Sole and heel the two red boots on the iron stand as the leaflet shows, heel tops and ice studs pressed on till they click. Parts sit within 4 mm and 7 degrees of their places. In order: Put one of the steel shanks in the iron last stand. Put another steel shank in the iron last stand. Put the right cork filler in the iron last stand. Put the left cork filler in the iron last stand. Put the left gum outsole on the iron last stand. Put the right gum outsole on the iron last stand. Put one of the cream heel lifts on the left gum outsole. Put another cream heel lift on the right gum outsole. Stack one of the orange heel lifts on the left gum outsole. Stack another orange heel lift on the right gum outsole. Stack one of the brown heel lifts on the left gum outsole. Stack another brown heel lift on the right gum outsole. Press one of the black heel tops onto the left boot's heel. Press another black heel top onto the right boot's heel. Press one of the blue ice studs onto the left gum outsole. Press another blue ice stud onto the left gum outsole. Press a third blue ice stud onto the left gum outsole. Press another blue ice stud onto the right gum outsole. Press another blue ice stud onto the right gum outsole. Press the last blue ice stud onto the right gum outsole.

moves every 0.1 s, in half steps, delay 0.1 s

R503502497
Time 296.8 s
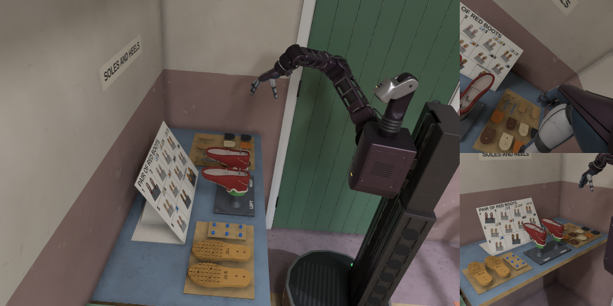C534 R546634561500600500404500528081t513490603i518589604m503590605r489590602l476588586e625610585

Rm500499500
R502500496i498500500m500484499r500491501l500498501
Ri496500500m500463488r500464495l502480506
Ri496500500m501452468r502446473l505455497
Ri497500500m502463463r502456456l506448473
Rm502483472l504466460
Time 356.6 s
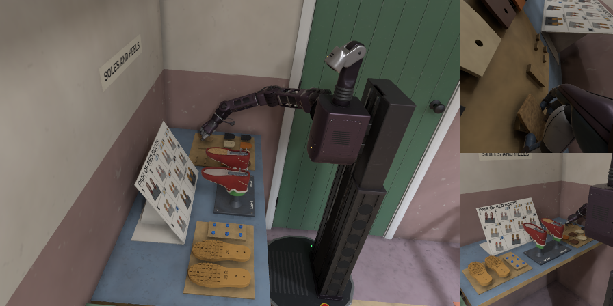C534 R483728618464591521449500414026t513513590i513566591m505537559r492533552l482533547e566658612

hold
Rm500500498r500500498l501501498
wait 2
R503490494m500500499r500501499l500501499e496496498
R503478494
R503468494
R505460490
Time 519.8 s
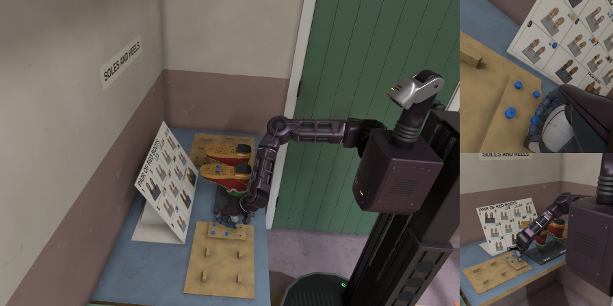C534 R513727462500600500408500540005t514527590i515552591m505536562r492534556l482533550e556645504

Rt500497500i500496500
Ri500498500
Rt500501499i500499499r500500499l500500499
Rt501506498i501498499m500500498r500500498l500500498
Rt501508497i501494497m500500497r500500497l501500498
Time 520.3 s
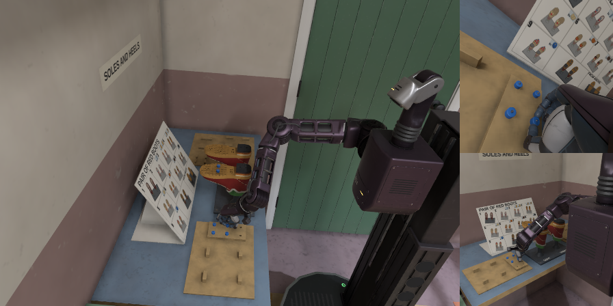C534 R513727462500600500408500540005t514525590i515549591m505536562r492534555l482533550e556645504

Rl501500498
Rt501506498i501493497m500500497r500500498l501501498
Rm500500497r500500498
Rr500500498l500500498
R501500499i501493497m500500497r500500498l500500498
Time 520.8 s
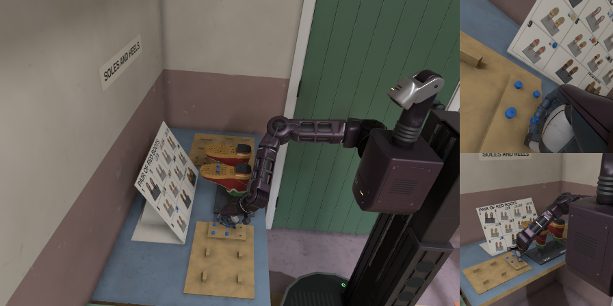C534 R513727462500600500408500540003t515527590i515548591m506537557r492534552l482534547e556645504

R503492497
R501484499m500500497r500500498l500500498
R500476497e497476500
R500468497
R501450499501506499500t500507497m500501499r500501498l500501499
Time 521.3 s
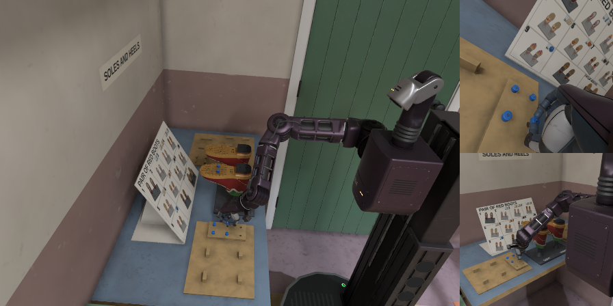C534 R513723462500600500408500540003t515527590i515548591m506537554r492533549l482534544e556642505

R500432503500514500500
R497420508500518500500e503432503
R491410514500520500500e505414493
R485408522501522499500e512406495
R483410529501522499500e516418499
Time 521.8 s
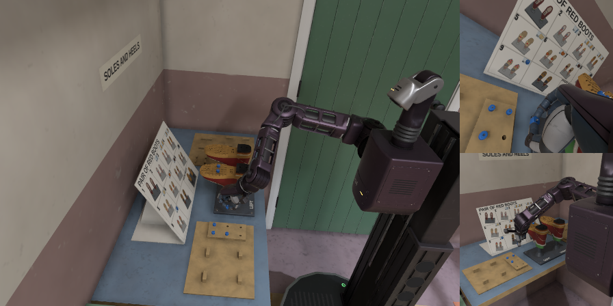C534 R511702464500600500415500552003t514527590i515548591m506538553r492534548l482535543e557627506

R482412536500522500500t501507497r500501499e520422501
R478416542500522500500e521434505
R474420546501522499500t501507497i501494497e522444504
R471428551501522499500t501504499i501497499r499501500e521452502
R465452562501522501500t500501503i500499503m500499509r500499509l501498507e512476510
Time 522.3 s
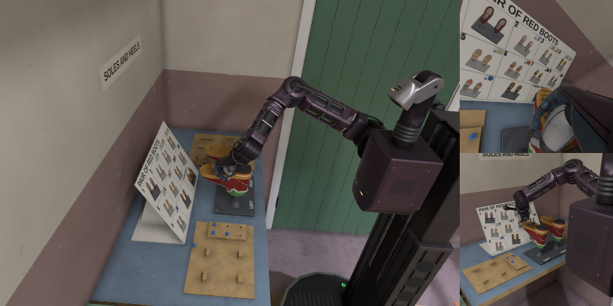C534 R505679476500600500428500569000t515533588i516543589m506538553r492535547l482535543e562608507

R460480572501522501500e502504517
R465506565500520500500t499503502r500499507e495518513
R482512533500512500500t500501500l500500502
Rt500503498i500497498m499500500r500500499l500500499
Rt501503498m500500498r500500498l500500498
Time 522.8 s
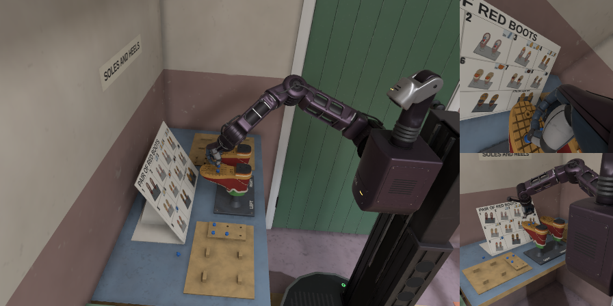C534 R497676490501600500439501580000t514533591i516543592m506536562r492534555l482533550e563608509

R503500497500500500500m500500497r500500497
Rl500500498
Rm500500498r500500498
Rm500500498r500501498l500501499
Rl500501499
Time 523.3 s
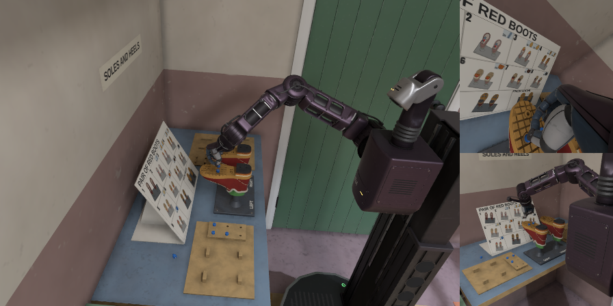C534 R497676490501600499439501580000t514534591i516543592m506537559r492534552l482533547e563608509

hold
hold
B504503506
Rt501502498 B513511521
B523520537
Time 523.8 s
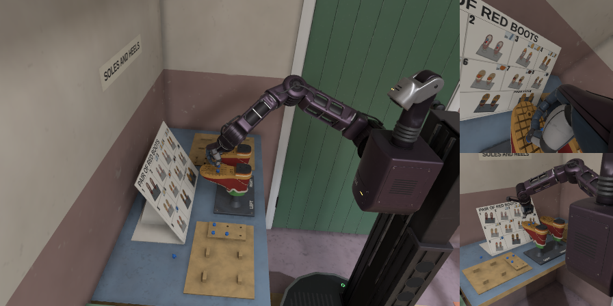C534 R496675488500600499438501579000t514534591i516543592m506537557r492535551l482534547e562608508

B528524544
B526522539
B516513524
Ri500498499
Rt500502499i501499499
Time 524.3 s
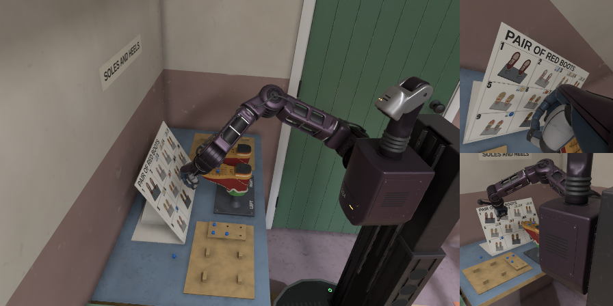C534 R478676457501600500429501570000t515533590i516542591m506537557r492535551l482534547e542608487

hold
hold
hold
Ri500498499
hold
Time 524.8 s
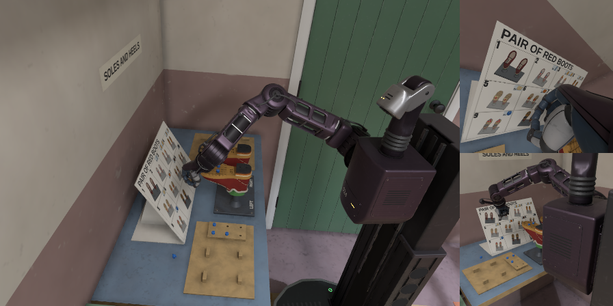C534 R479676459501600500429501571000t514533590i517543591m506537557r492535551l482534547e542608487

hold
hold
hold
R499514487503492497500t500501499i500500499
R497526479504482496500t500495501i499506501m500500502r500500502l500500501
R495534474509474495500t500489501i499513501m500500504
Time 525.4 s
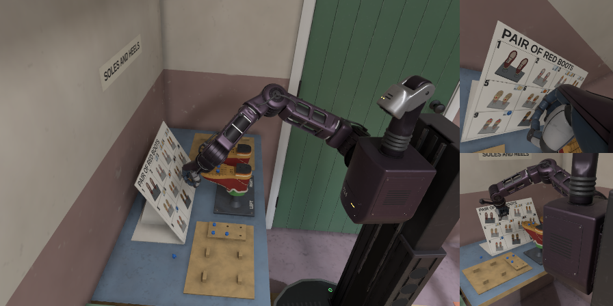C534 R480677458502600500428501569000t514533590i517543591m506537557r492535551l482534547e542609486

R494534473510468493500t500488502i498514501m500500505r500500503
R494534473510466493500t500491501i498510500l500500501
R494534473510466493500t500496500l500500501
R494534473512466495500t500499499i499501500r500500501l500500501e489534491
R494534473513466496500l500500501e490538495
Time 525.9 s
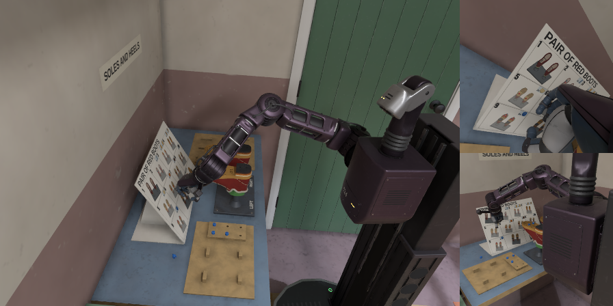C534 R478686452507599511411501545013t514521591i514558592m506536562r492535554l482534548e539615482

R494536473511466498500r500499501e492538497
R496536472511466498500e493536495
R497534473511466498500l501499501e493536495
R497534473513466499500e493538493
R495536474514466501500e496536493
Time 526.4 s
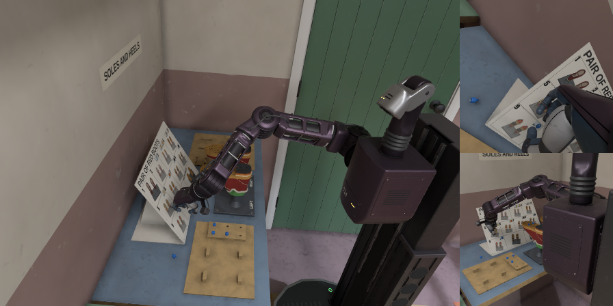C534 R476695445505597524401501515013t514521591i514558592m506536563r492534555l482533549e537626480

R497536473513466502500e496536493
R497534473513466502500e496540493
R495534474513466502500
R495536474511466503500
R497536473513466505500e502530493
